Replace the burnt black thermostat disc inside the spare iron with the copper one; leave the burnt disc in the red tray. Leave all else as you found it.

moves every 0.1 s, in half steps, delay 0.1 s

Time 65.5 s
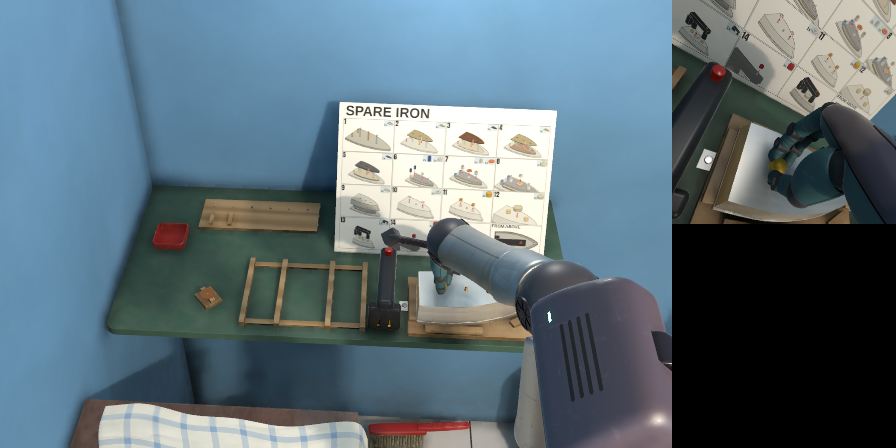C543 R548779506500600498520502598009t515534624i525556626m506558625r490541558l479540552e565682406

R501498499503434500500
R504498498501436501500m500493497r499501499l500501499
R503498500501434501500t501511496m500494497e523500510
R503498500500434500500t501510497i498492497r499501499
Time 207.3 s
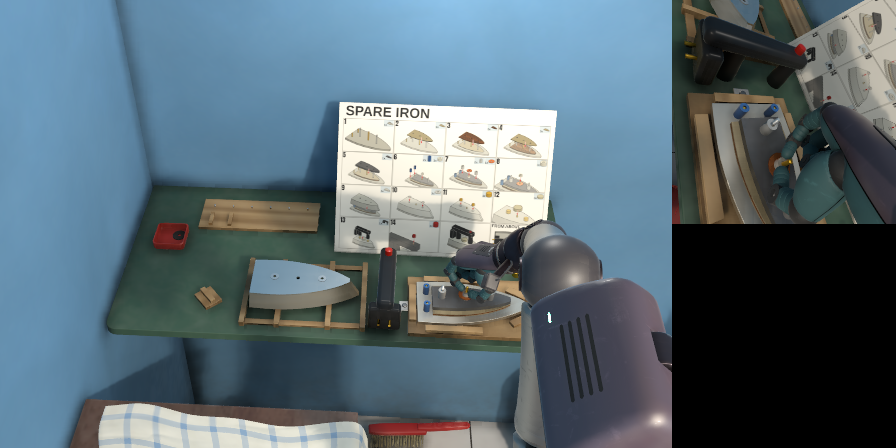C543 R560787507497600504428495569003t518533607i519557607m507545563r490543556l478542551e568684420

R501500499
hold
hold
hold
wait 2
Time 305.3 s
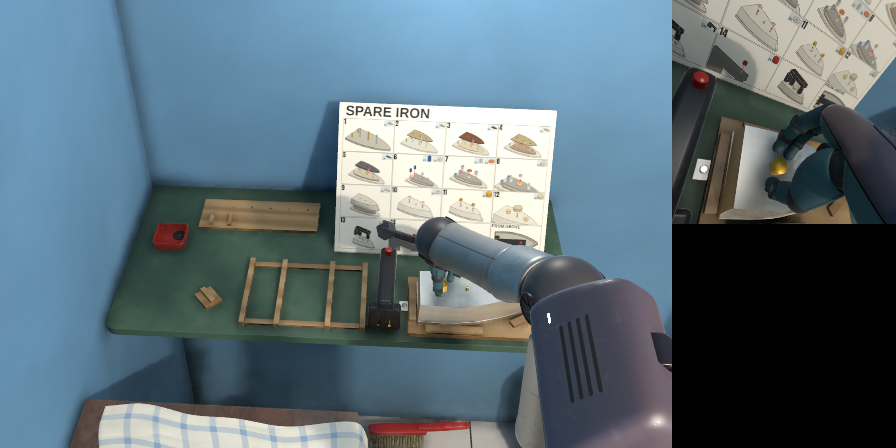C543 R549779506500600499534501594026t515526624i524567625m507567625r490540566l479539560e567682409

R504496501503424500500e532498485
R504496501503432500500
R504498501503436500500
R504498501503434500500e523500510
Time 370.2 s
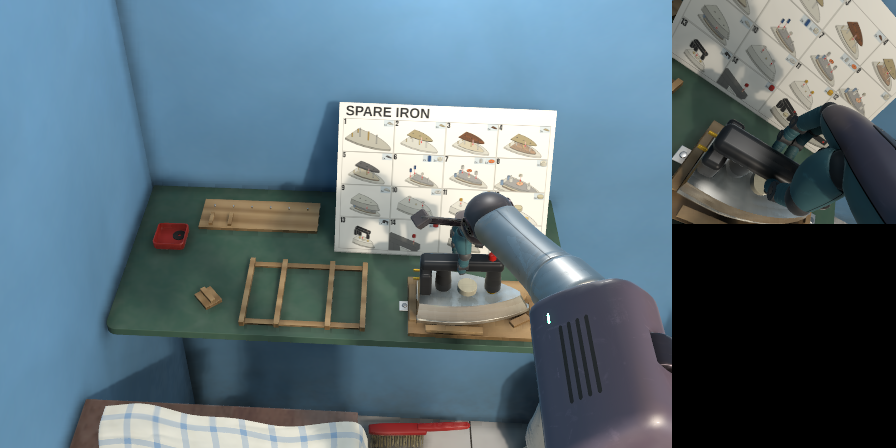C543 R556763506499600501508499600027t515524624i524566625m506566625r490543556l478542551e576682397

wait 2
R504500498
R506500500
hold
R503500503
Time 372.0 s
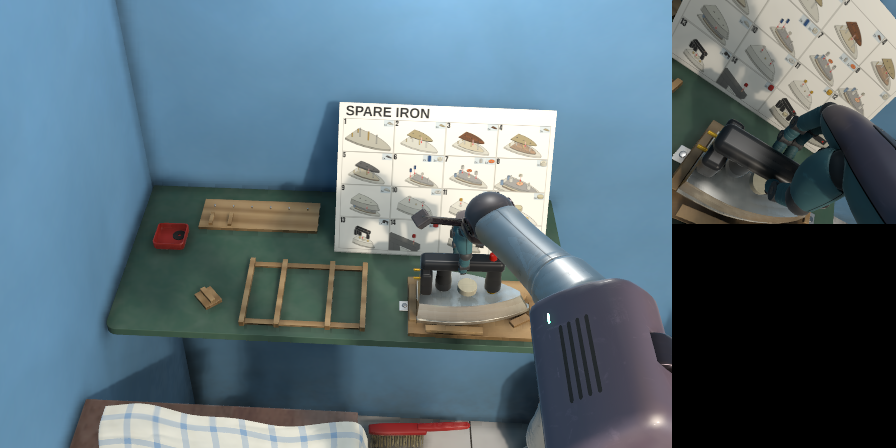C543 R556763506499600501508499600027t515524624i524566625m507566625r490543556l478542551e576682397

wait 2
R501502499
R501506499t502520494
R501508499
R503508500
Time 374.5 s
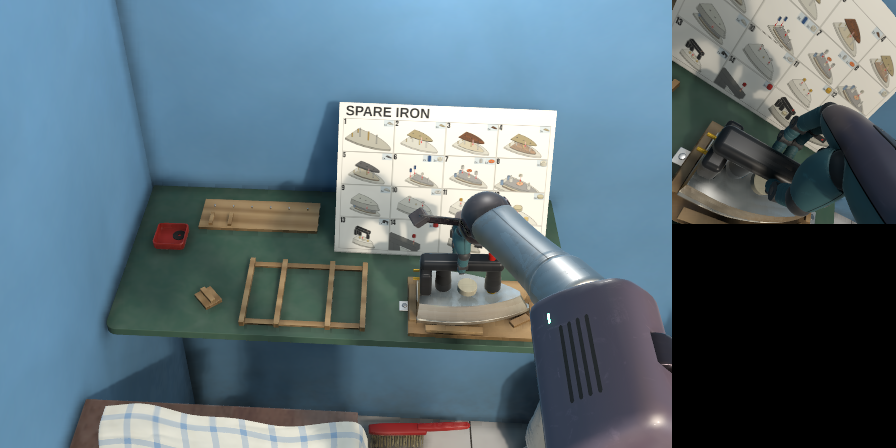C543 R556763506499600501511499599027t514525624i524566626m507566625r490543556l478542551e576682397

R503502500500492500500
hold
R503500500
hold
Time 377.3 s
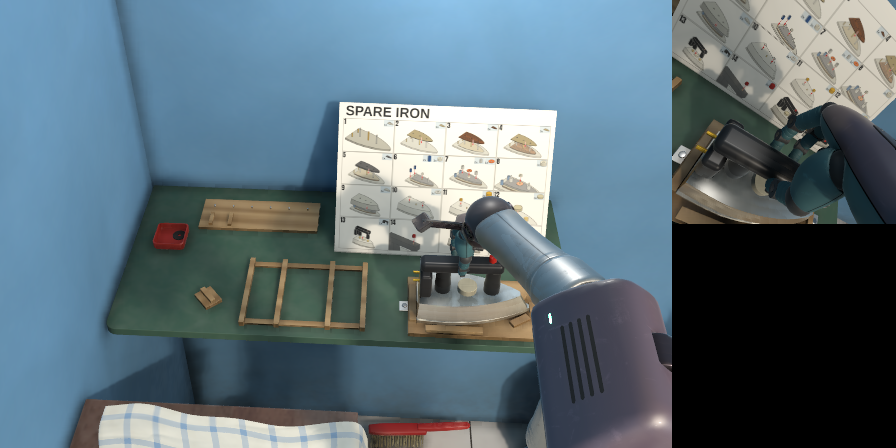C543 R556765507499600502508498600025t515525624i527565625m500566625r490543556l478542551e575682398

Ri493475490m505476488
hold
hold
R497516497t506542480i495477491m504477489
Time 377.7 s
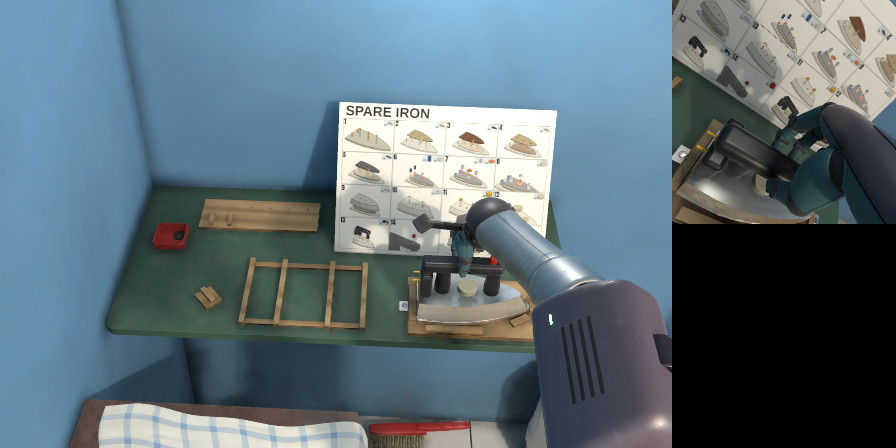C543 R556766506498600502508498600025t514526624i525566625m501566625r490543556l478542551e575682398

R497510497t505538484i496479493m504479491
R497506497t505535485i496480493m503480491
R497502497t504533487i497481494m501481492
R497498497t503531488i497482494m501482492
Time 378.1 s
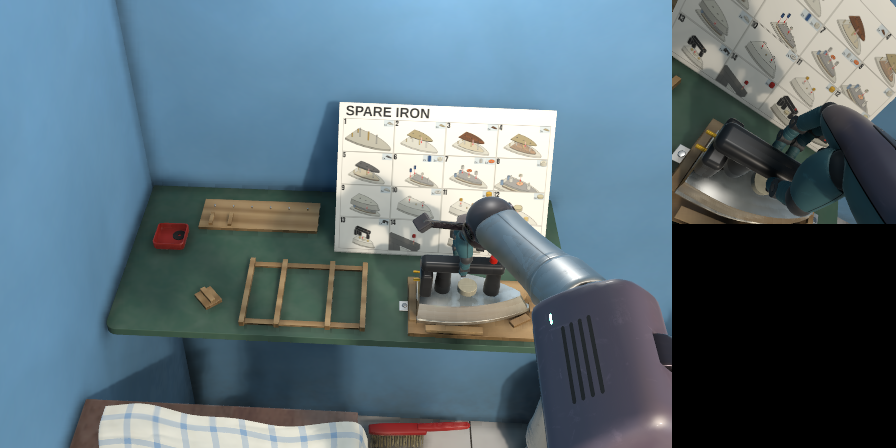C543 R557765506499600501508499600025t515526624i525567626m505567626r490543556l478542551e575682398

R497496497t503530489
R494496497i497483494
Rt503529490m500483493
Ri496484495
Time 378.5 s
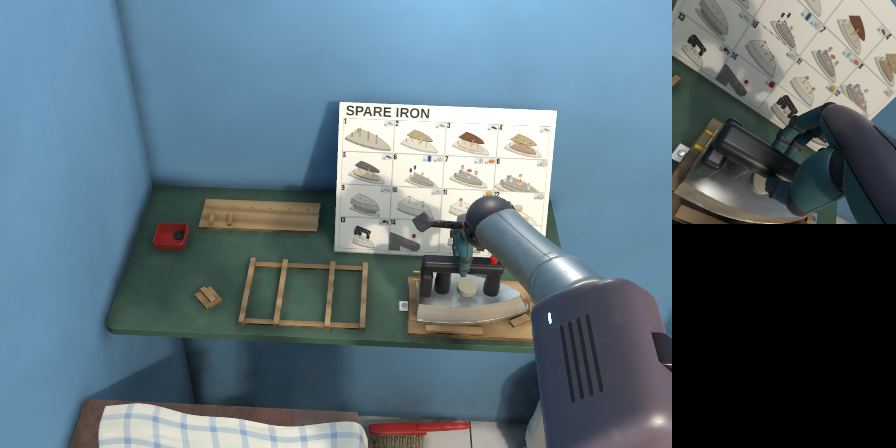C543 R557765506499600501508499600026t515526624i525566626m506567626r490543556l478542551e575682397

Rt503528490
Ri497484495
hold
R499498499
R497502497
Rt502515497i498492498m500491497
Rt499500500i499500500m500499500
Rt500498500i500502500m500502500
Rt500496500i500504500m500504500
R499502499t501491500i500509500m500510499r500499502l500499501
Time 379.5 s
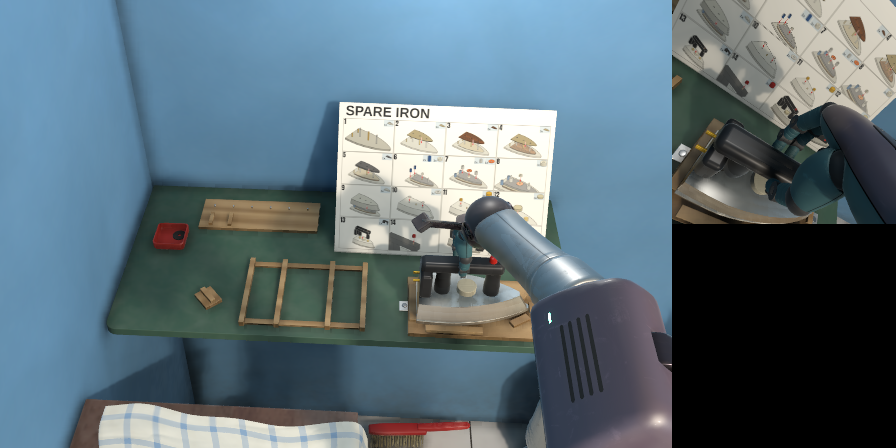C543 R556765506499600501508499600030t514524624i525569626m505569627r490543556l478542551e575682397

Ri499509499m501509498r500498504l501497503
Rt500495500i499506500m501505499r500499503l501498505
Rt500499500i499501499r500499506l500499503
R501486501t500501500i500499500m500499500l500500502
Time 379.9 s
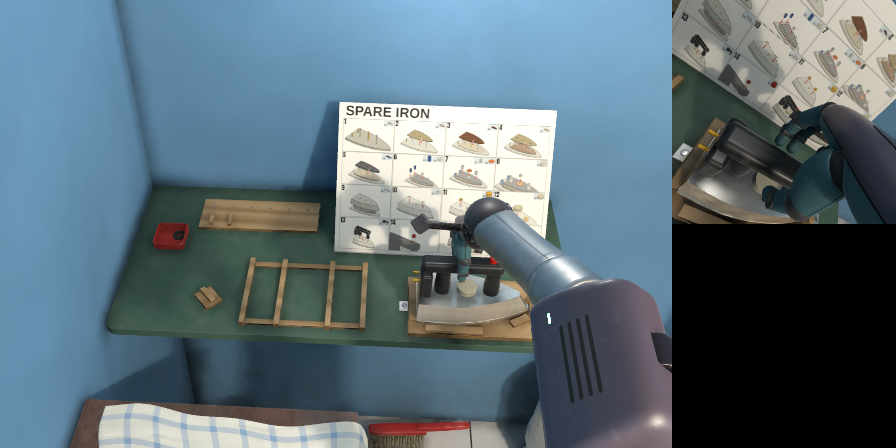C543 R556766506499600501508499600047t515516624i524578625m506578625r490541559l479539554e575682397

R501460501m500499500r500499505l500500502
R500430492m500499500
R500406473r500500502l501500502
R498402458l501500502
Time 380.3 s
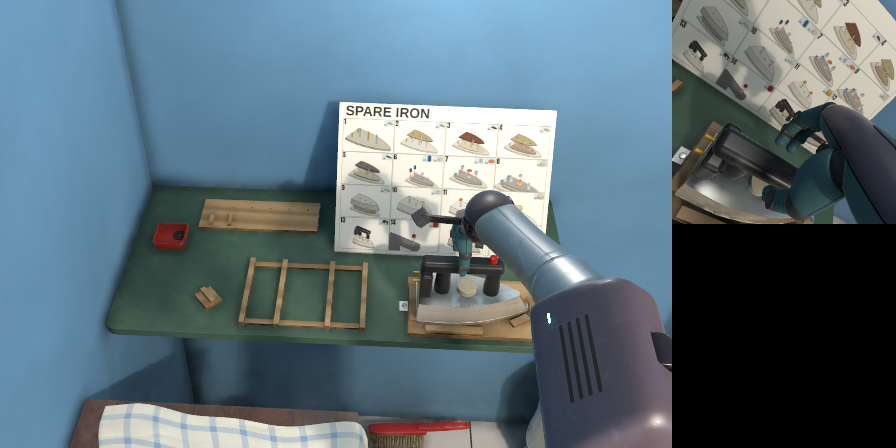C543 R556761506499600501508499600045t515517624i524577625m506577625r490540565l478539557e577682396

R498412448r500500501
R497436455l500500502
R500462470
hold
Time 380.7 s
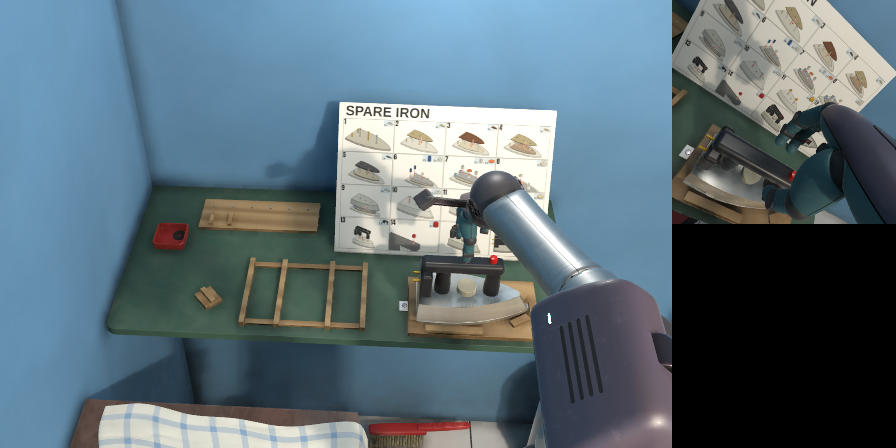C543 R555746499499600502508499600044t515517624i524577625m506577625r490540566l479539559e584683387

hold
hold
hold
hold
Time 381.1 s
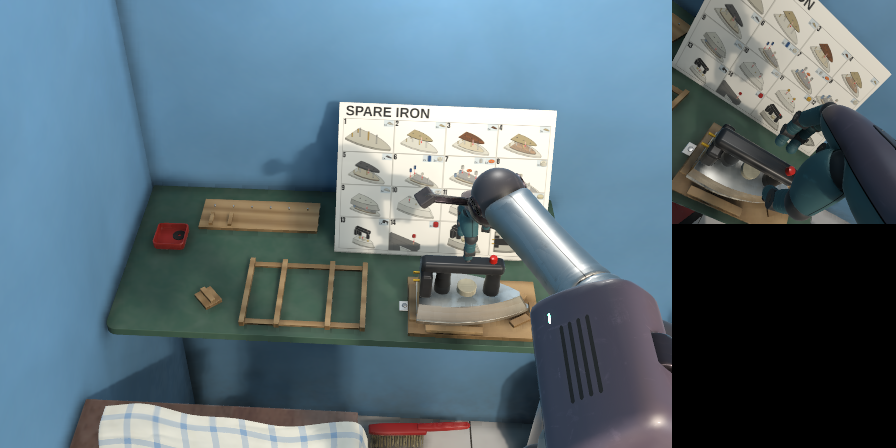C543 R555744497499600501508499600044t515517624i524577625m506577625r490540566l478539560e585683386

hold
hold
hold
hold
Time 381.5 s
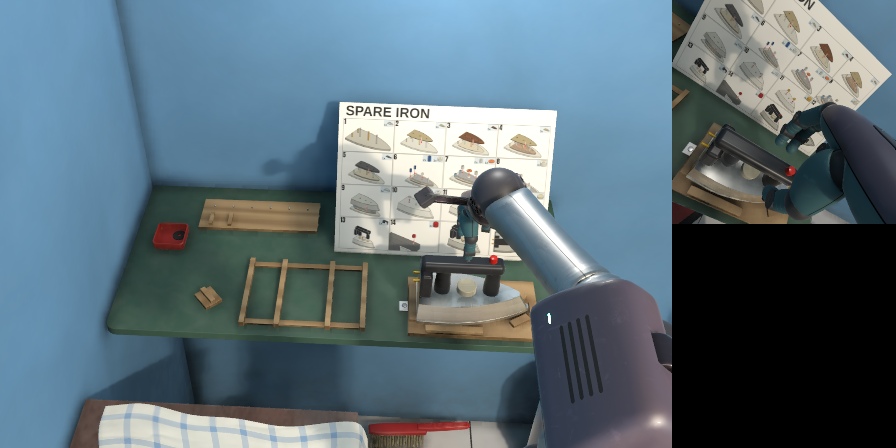C543 R555744497499600501508499600044t515517624i524577625m506577625r490540566l478539560e585683386

hold
hold
hold
hold
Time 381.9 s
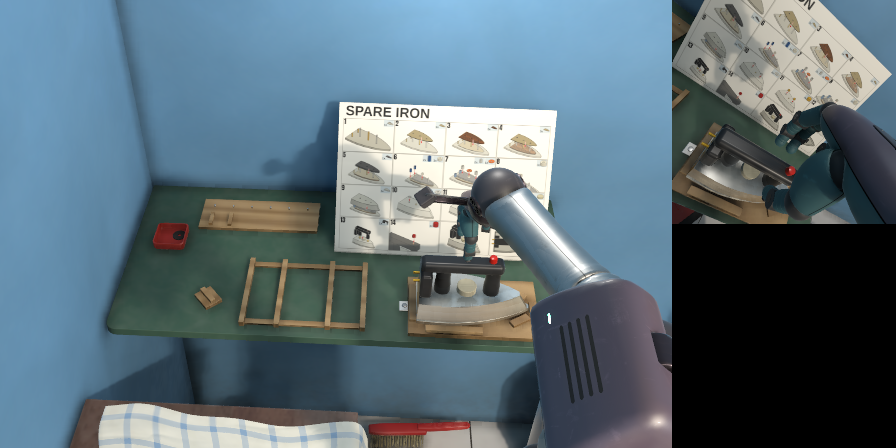C543 R555744497499600501508499600044t515517624i524577625m506577625r490540566l478539560e585683386

done
